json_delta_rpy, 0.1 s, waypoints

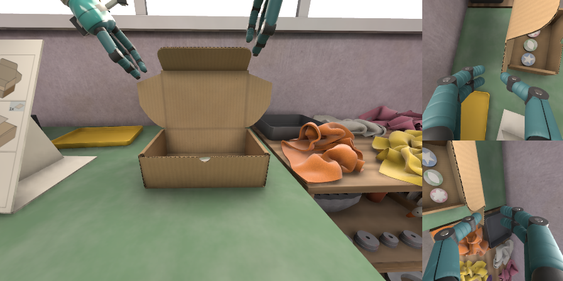R 596 -98 1126, 57 13 -81, 82 -6 57, 32, tips 0 -28 147, 12 21 147, -12 21 147. L 620 183 1067, 27 -47 -84, -96 -18 -20, 26, tips 0 22 146, 12 -21 146, -12 -21 147. Base. Head 0 22. Camera 200 0 1051, 93 0 -37, 0 -100 0

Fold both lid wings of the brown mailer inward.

{"right": {"position": {"x": 6.3, "y": -39.4, "z": -18.0}, "rotation": {"roll": 9.9, "pitch": 10.2, "yaw": 2.9}, "grip": 0.22, "thumb": {"thumb_x": 0.0, "thumb_y": 5.1, "thumb_z": -1.1}, "index": {"index_x": 0.0, "index_y": 0.4, "index_z": 0.2}, "middle": {"middle_x": 0.0, "middle_y": -0.3, "middle_z": 0.1}}, "left": {"position": {"x": -0.5, "y": -1.3, "z": 0.0}, "grip": 0.20, "thumb": {"thumb_x": 0.0, "thumb_y": 0.3, "thumb_z": 0.1}, "index": {"index_x": 0.0, "index_y": 0.2, "index_z": -0.7}, "middle": {"middle_x": 0.0, "middle_y": 0.4, "middle_z": 0.5}}, "base": {"forward": -0.1, "left": 0.2, "turn_left": 0.0}, "head": {"pan": 0.1, "tilt": 0.0}}
